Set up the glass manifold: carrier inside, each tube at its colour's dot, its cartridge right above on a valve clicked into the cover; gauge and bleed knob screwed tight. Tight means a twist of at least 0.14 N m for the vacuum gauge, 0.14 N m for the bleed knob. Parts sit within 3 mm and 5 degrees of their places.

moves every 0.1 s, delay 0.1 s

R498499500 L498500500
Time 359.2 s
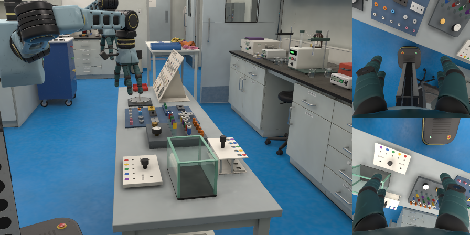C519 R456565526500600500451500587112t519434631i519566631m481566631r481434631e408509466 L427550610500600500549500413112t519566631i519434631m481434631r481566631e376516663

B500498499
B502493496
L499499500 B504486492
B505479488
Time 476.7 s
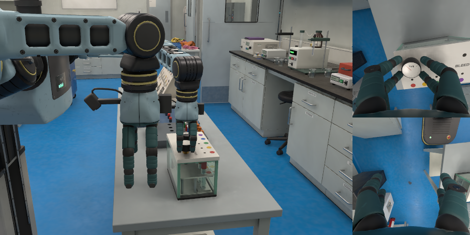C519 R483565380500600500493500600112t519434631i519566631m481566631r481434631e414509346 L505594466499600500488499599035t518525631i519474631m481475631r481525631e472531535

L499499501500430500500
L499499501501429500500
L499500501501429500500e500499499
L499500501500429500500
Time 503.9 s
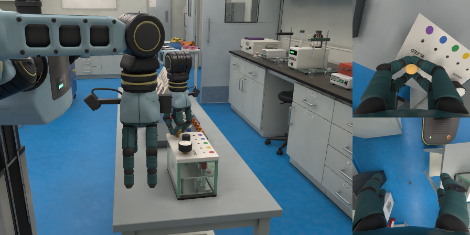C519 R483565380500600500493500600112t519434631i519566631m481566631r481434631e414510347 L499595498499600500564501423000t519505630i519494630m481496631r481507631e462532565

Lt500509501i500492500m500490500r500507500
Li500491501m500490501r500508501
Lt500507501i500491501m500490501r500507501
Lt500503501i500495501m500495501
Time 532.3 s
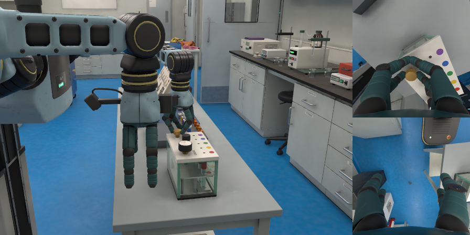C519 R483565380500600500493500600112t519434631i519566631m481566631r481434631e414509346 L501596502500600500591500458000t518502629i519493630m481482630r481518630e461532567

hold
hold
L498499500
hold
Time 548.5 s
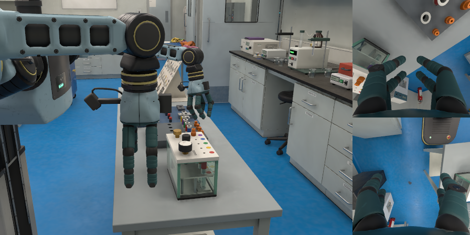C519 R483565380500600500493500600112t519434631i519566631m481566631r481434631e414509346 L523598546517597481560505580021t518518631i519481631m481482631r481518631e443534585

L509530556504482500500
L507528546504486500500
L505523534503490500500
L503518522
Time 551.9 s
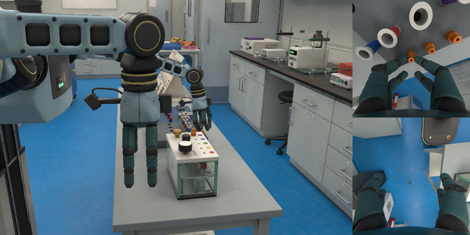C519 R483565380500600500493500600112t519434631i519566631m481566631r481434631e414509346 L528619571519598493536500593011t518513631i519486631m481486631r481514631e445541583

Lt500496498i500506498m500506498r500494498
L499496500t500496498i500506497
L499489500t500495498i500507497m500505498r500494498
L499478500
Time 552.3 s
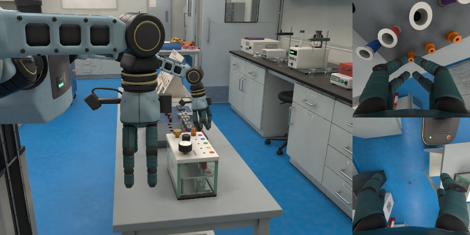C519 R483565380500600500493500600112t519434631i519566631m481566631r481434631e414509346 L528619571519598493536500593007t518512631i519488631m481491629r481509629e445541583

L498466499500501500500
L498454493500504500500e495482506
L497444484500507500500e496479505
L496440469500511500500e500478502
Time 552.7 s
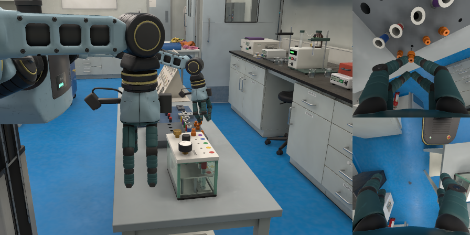C519 R483565380500600500493500600112t519434631i519566631m481566631r481434631e414509346 L528607570520598493538500593007t518511631i519488631m481492629r481507629e443538585

L494442454500513500500e505480498
L493449440500516501500e511484492
L492457430499517501500e517487487
L492465424499519501500e521487482
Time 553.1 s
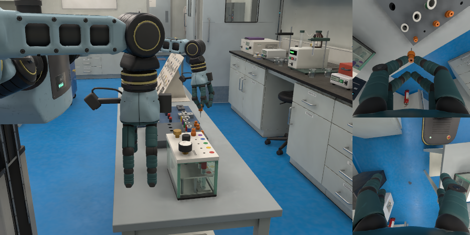C519 R483565380500600500493500600112t519434631i519566631m481566631r481434631e414509346 L526589555518598490551499586007t518511631i519488631m481492629r481507629e443531585

L491473420499520500500
L490478418500521500500
L489482418500521500500
L489484418500521500500
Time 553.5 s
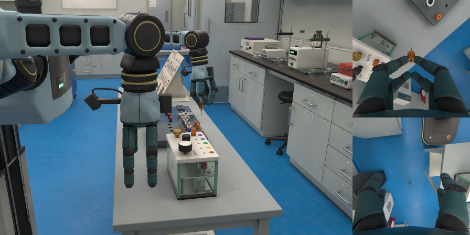C519 R483565380500600500493500600112t519434631i519566631m481566631r481434631e414509346 L524580528515598486569499572007t518511631i519488631m481492629r481507629e450527579

L489486418499521500500e530494460
L489488418499520500500e529492455
L490491418499519500500e527493451
L490497421499517500500
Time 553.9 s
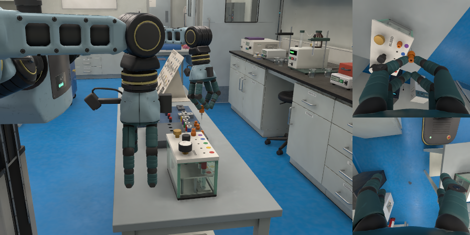C519 R483565380500600500493500600112t519434631i519566631m481566631r481434631e414509346 L522576501511598483584499554007t518511631i519488631m481492629r481507629e461525567

L490504427499515500500
L491513440499512500500
L494520456499508500500
L496523473499506499500
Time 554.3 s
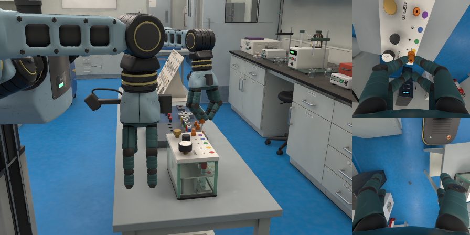C519 R483565379500600500493500600112t519434631i519566631m481566631r481434631e414509346 L520577477508598481592500539007t518511631i519488631m481492629r481507629e468525550

L497521486
L498516494499502499500
L498512499
L499507500500501500500
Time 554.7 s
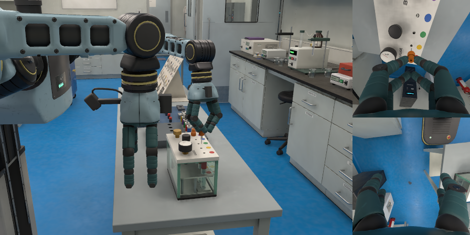C519 R483565380500600500493500600112t519434631i519566631m481566631r481434631e414509346 L519584471507598481594500535007t518511631i519488631m481492629r481507629e470529545

hold
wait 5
L499500502
hold
hold
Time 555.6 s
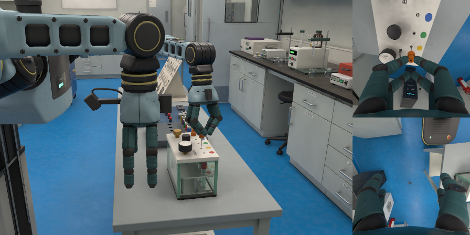C519 R483565380500600500493500600112t519434631i519566631m481566631r481434631e414509346 L519586471507598481594500535007t518511631i519488631m481492629r481507629e470530544

hold
L498500502
L498502502
L499503502499500500500
L499504502
L499506502e501501500
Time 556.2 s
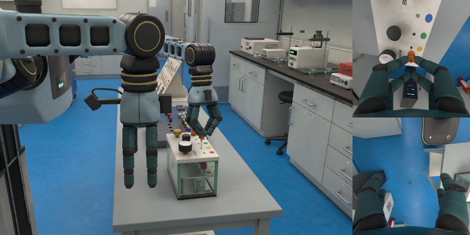C519 R483565380500600500493500600112t519434631i519566631m481566631r481434631e414509346 L519586472507598481594500534007t518511631i519488631m481492629r481507629e470530545

L499510502e501500499
L499513501e500502499
L499514501e501506497
L498514501
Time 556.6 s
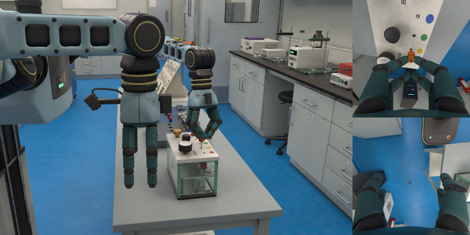C519 R483565380500600500493500600112t519434631i519566631m481566631r481434631e414509346 L519589472507598480594500534007t518511631i519488631m481492629r481507629e470531545

L499512501
L499509501
L499506501
L499504501
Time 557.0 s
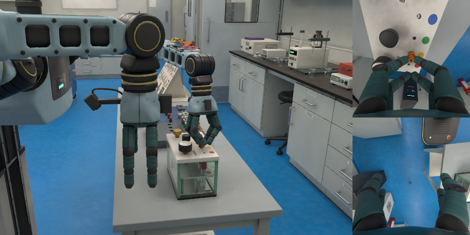C519 R483565380500600500493500600112t519434631i519566631m481566631r481434631e414510347 L519594472507598480594500535007t518511631i519488631m481492629r481507629e470533545

hold
L499500501
L499498501
L499497502
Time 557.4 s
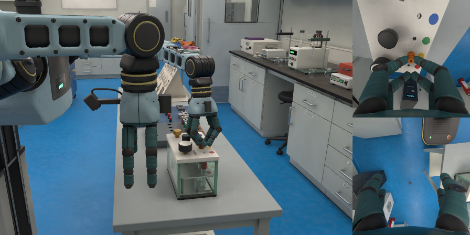C519 R483565379500600500493500600112t519434631i519566631m481566631r481434631e414510346 L519595472507598480594500534007t518511630i519488631m481492629r481507629e470533545

L498497502
hold
hold
hold
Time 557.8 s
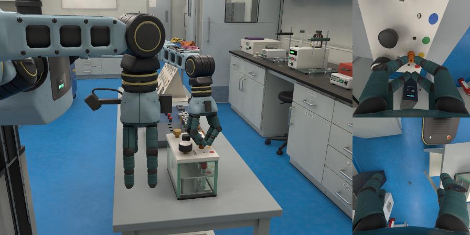C519 R483565380500600500493500600112t519434631i519566631m481566631r481434631e414510346 L519594472507598480594500535007t518511631i519488631m481492629r481507629e470533545

L499498501t500498500i500503499
L499498501t500499500i500499500m500499500r500499500
Lt500502500i500498500m500498500r500502500
Lt500504499i500496499m500495500r500505500
Lt500505499i500496499m500495500r500506500
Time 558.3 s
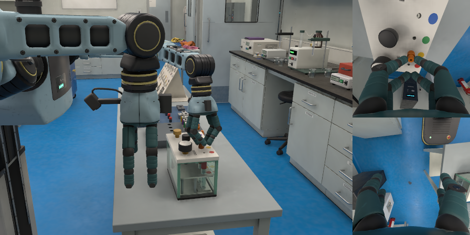C519 R483565380500600500493500600112t519434631i519566631m481566631r481434631e414510347 L519594472507598480594500535010t518513631i519486631m481491629r481508629e470533545

Lt500504500i500497500m500495501r500506501
Li500498501m500495502r500506502
Lt500502501m500496502r500505502
L499495501i500499500m500496501r500504501
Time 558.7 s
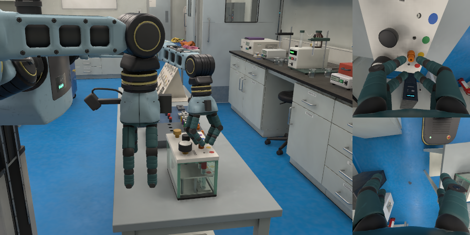C519 R483565380500600500493500600112t519434631i519566631m481566631r481434631e414510347 L519594472507598480594500535018t518517631i519483631m481485630r481515630e470533545

L499488501i500499500
L499479506500498500500r500502500
L500472516500496500500
L501473533501492500500
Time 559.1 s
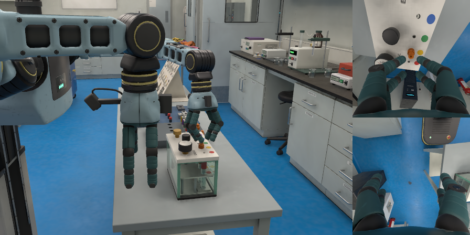C519 R483565380500600500493500600112t519434631i519566631m481566631r481434631e414510347 L519590473507598480593500536020t518518631i519482631m481482631r481518631e470532545

L502481552501489501500e488488537
L504492569501485501500
L505502580501481502500
L505509585502478502500
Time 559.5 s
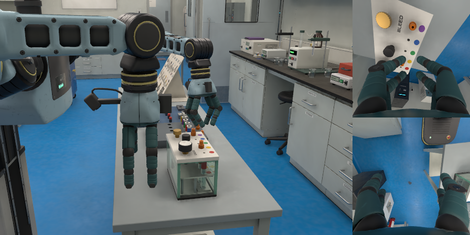C519 R483565380500600500493500600112t519434631i519566631m481566631r481434631e414509346 L520584490510598482588500548020t518518631i519482631m481482631r481518631e466528556

L505513587502476502500e472504546
L505514588502474501500e471504542
L505514588502473501500e469502538
L504514588502472500500
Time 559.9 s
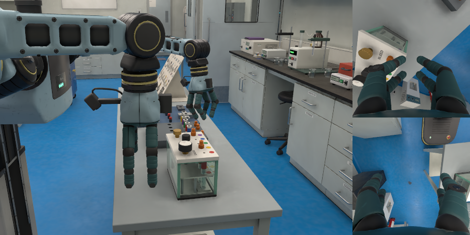C519 R483565380500600500493500600112t519434631i519566631m481566631r481434631e414509346 L522588518512598486571501570020t518518631i519482631m481482631r481518631e457529572

L504514588501472500500
L504514589501472500500
L504514589501473499500
L504515588501474499500e477505517
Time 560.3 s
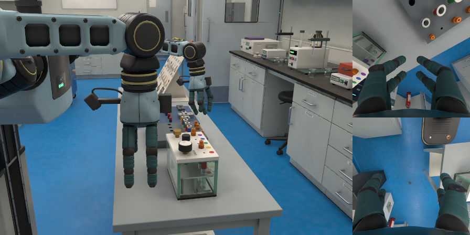C519 R483565380500600500493500600112t519434631i519566631m481566631r481434631e414509346 L523593548516598491546501589020t518518631i519482631m481482631r481518631e446531583

L503517587501475498500e483502513
L503522583500477498500
L502528577500479498500
L501533564500483499500
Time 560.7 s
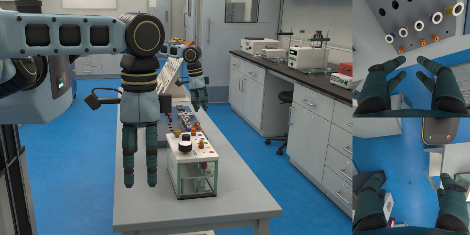C519 R483565380500600500493500600112t519434631i519566631m481566631r481434631e414509346 L524599576519598496519501598020t518518631i519482631m481482631r481518631e439532588

L501534547501487499500
L500531530501491499500
L500526517501494499500
L499519508
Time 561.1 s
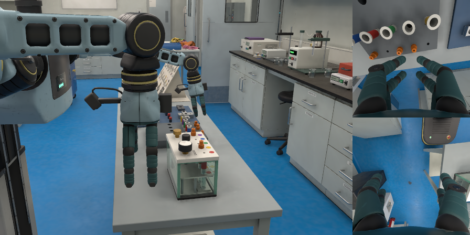C519 R483565380500600500493500600112t519434631i519566631m481566631r481434631e414509346 L525610592520598498504501600020t518518631i519482631m481482631r481518631e439536588

L499513502501498499500
L499508500
hold
hold
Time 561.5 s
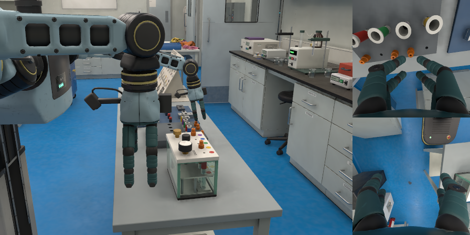C519 R483565380500600500493500600112t519434631i519566631m481566631r481434631e414509346 L524614593520598500502500600020t518518631i519482631m481482631r481518631e440539587

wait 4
L500499499
hold
hold
hold
L499503499
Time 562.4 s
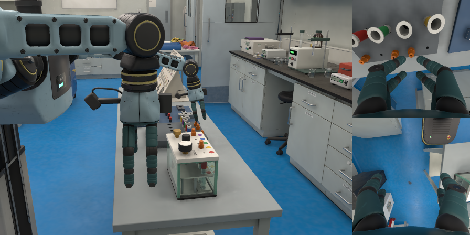C519 R483565380500600500493500600112t519434631i519566631m481566631r481434631e414509346 L525615593521598500502500600020t518518631i519482631m481482631r481518631e440539587

L499507499
L499510499
L499510499
L499508500
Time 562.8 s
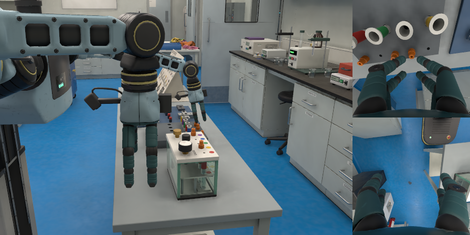C519 R483565380500600500493500600112t519434631i519566631m481566631r481434631e414509346 L525617592521598500502500600020t518518631i519482631m481482631r481518631e440540587

L499506500
hold
hold
hold
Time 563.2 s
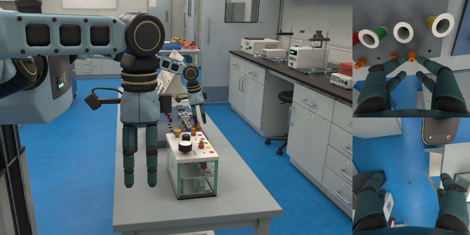C519 R483565380500600500493500600112t519434631i519566631m481566631r481434631e414509346 L525619592521598500502500600020t518518631i519482631m481482631r481518631e441541586

hold
Lt500495500i500505500m500504500r500496500
hold
Lt500494500m500504500r500496500
Lt500496500i500505500m500504500r500496500
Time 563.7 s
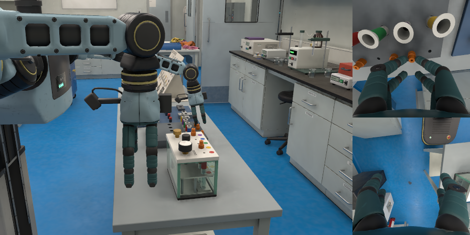C519 R483565380500600500493500600112t519434631i519566631m481566631r481434631e414509346 L525619592521598500502500600013t518514631i519485631m481485631r481515631e441541586

Lt500497500m500504500r500496500
Lt500497499i500503499m500502499r500498499
Lt500495498i500506497m500505498r500496498
Lm500504498
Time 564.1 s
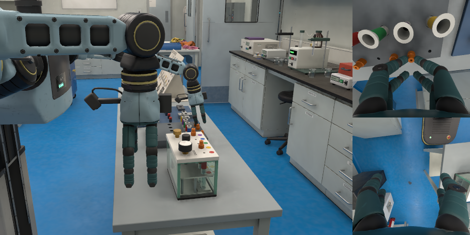C519 R483565380500600500493500600112t519434631i519566631m481566631r481434631e414509346 L525619592521598500502500600008t518512631i519487631m481488630r481512630e441541586

L499496500t500495498i500507498m500504499r500496499
L499489500
L499477500i500507498
L499465500
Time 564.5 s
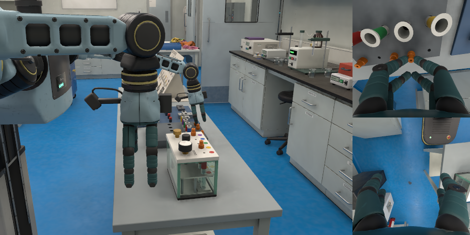C519 R483565380500600500493500600112t519434631i519566631m481566631r481434631e414509346 L525617592521598500502500600007t518511631i519487631m481492629r481508629e441540586

L498453494500502500500e492481507
L498444485500505500500e494479506
L496442469499509500500e493479506
L495446451499512500500
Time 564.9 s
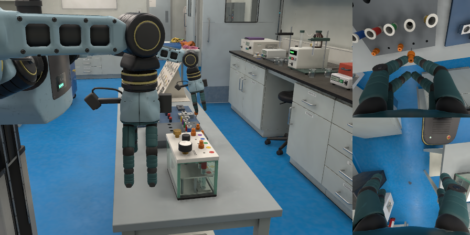C519 R483565380500600500493500600112t519434631i519566631m481566631r481434631e414509346 L525602590521598499505500600007t518511631i519488631m481493629r481508629e438535589

L493455436500515500500
L493464425500517501500
L492472420500519501500
L492477417500520501500e517490488
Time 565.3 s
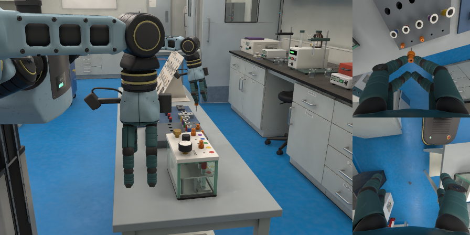C519 R483565380500600500493500600112t519434631i519566631m481566631r481434631e414509346 L523588569521598496522499598007t518511631i519488631m481493629r481508629e437530589

L491480416499521501500
L490482416499522501500
L490483416499522500500
L490483416499522500500
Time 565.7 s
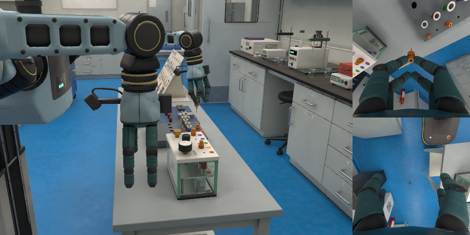C519 R483565380500600500493500600112t519434631i519566631m481566631r481434631e414510346 L522581541519598491544499590007t518511631i519488631m481493629r481508629e444527585

L490484416499521500500e532492468
L490486416499520500500e533492463
L490492419499518500500e533493458
L490501424499516500500e529498459
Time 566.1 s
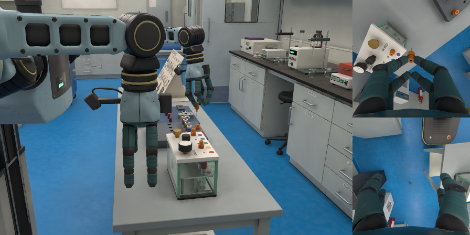C519 R483565380500600500493500600112t519434631i519566631m481566631r481434631e414509346 L519576513516598487564500577007t518511631i519488631m481493629r481508629e454525575

L492510437499512500500e524503463
L494518453499509500500e518506470
L495521470499506500500
L497520484499504500500
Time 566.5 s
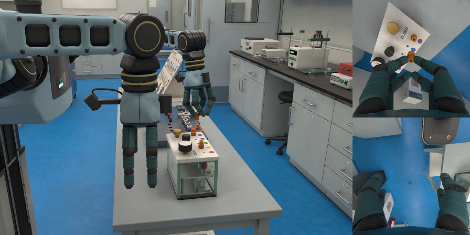C519 R483565379500600500493500600112t519434631i519566631m481566631r481434631e414509346 L518580493514598485574500567007t518511631i519488631m481493629r481508629e463525563

L498516493499503499500
L498512498
L498508500
L499504501
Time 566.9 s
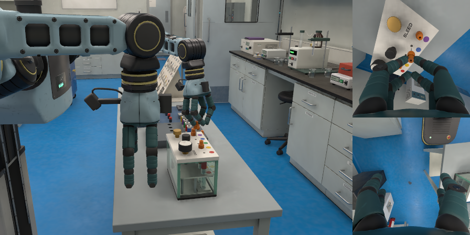C519 R483565380500600500493500600112t519434631i519566631m481566631r481434631e414509346 L517585490514598484576500565007t518511631i519488631m481493629r481508629e465527560

hold
hold
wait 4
L498499502
hold
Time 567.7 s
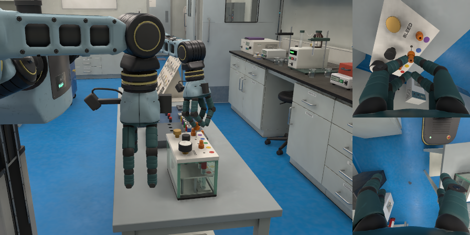C519 R483565380500600500493500600112t519434631i519566631m481566631r481434631e414509346 L517586490514598484576500565007t518511631i519488631m481493629r481508629e464528560

hold
Lt500496499i500508497
L499500501
hold
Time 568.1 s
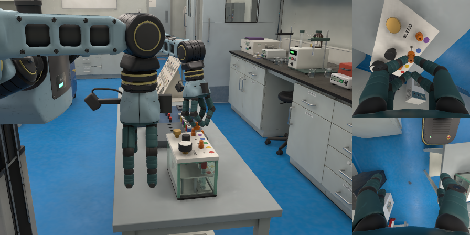C519 R483565380500600500493500600112t519434631i519566631m481566631r481434631e414509346 L517586490514598484576500565007t518511631i519488631m481493629r481508629e464528561

hold
L499502502500500501500
L499504502
L499508502
L499511501
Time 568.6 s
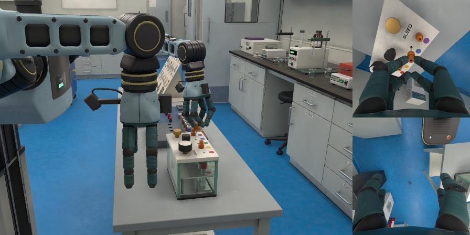C519 R483565380500600500493500600112t519434631i519566631m481566631r481434631e414509346 L517586490513598484576500565007t518511631i519488631m481493629r481508629e464528561

L499514501
L499515501
L499514501
L499512501
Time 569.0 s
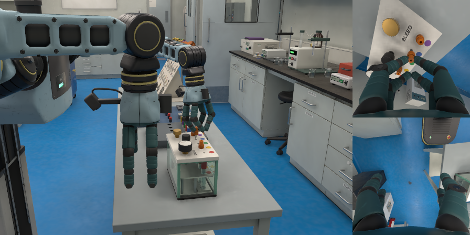C519 R483565380500600500493500600112t519434631i519566631m481566631r481434631e414509346 L517591490513598484576501565007t518511631i519488631m481493629r481508629e465530560

L499509501
L499507501
hold
L499503501
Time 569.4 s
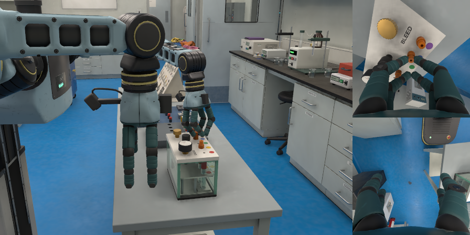C519 R483565380500600500493500600112t519434631i519566631m481566631r481434631e414509346 L517594490513598484576501565007t518511631i519488631m481493629r481508629e465532560

L499500501
L499498501
L499497501
L499497501
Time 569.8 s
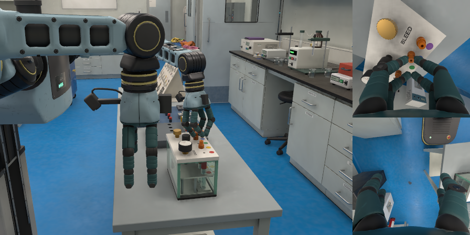C519 R483565380500600500493500600112t519434631i519566631m481566631r481434631e414509346 L517594490513598484576501565007t518511631i519488631m481493629r481508629e465532560

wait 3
Lt500498500i500504499
Lt500500499i500501500
Lt500502500i500498500m500498500r500502500
Lt500504499i500496499m500495500r500505500
Lt500507500i500493499m500492501r500507501
